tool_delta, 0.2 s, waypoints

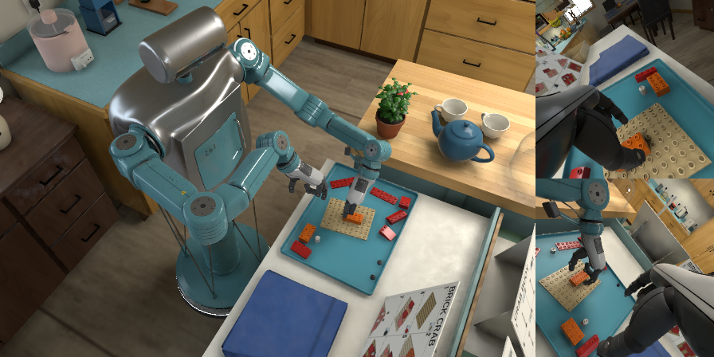R 58 1066 793, -5 100 1, 96 5 -28, 54, tips 15 0 124, 15 94 125, 6 43 74. L 195 1241 858, -17 98 6, 35 0 94, 29, tips 15 -16 124, 15 -77 125, 7 -43 74. Base. Camera 2130, -4 78 62, 100 6 0

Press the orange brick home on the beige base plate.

R528509546499501494501t500500500i500500500m500500500 L500500509499501502501t500500500i500500500m500500499 B500500500
